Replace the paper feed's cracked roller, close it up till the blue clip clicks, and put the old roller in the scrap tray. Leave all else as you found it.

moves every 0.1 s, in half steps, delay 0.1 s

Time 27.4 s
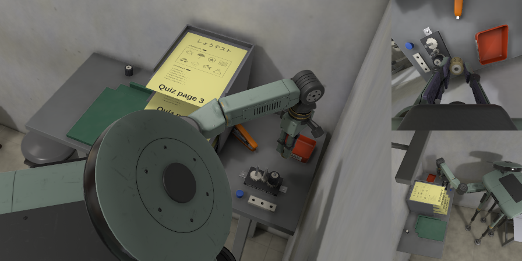C549 R585763472499600499574501567029e505716435

R540506562502532499500
R540506562502534499500
R539510558502534499500
R536514555502532499500
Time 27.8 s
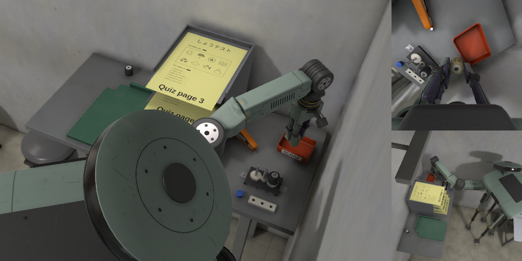C549 R594764486499600499588501547029e521719436

R530530544502524499500
R519542529504514499500
R511540517
R503526507
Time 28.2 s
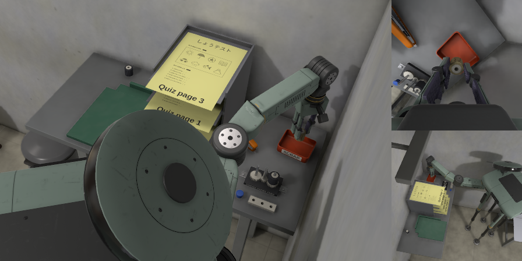C549 R600770495500600500595500530029e533723436

R501514502
R500506500
hold
hold
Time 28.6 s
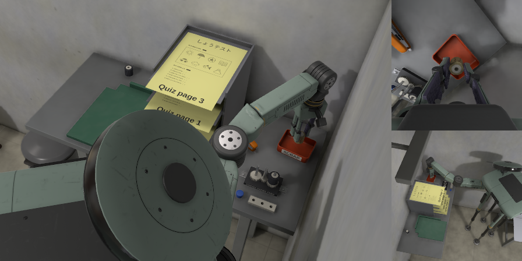C549 R601774496500600501596500529029e533725436

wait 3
R500510500
R502522499
R502536499
R500542500
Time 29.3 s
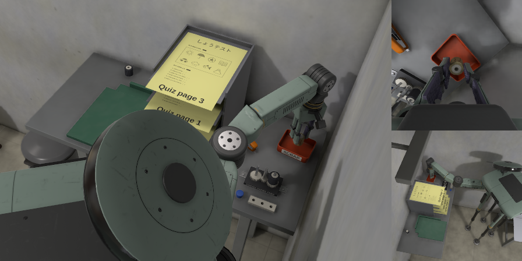C549 R601777496500600500596500529029e533726437

R500536500
R500526500
hold
R500504500
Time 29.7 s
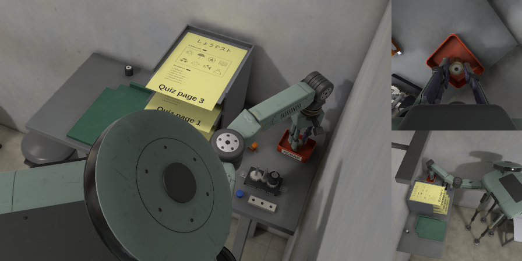C549 R601784496500600500596500530029e532730437

hold
hold
R500502500500500500510
hold
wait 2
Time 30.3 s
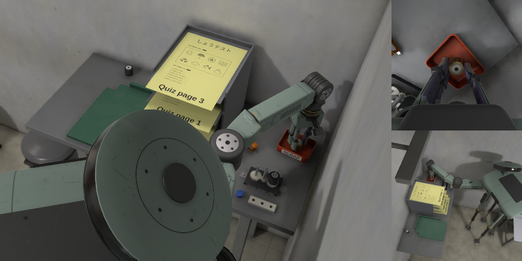C549 R601784496500600500596500530035e532730437

hold
hold
R500494500
R500482500
R500460500
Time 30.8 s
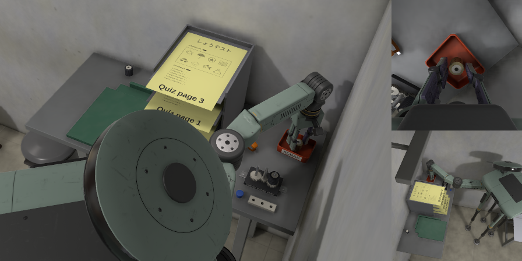C549 R601784496500600500596500530040e532730437

R500434500
R495422487
R485424465
R472442438498500501512
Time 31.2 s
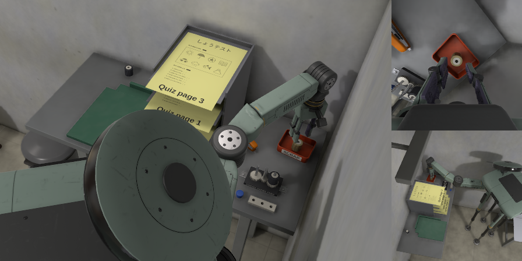C549 R601772495500600501596500530040e532724436

R462470416
R456492406
R455498404
R456498401
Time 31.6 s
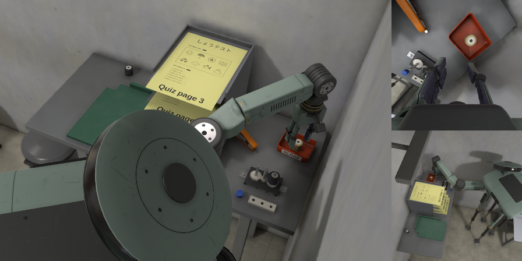C549 R593764478500600501596500529051e514719436

R456498401
R455498397
R456498401
R458498400
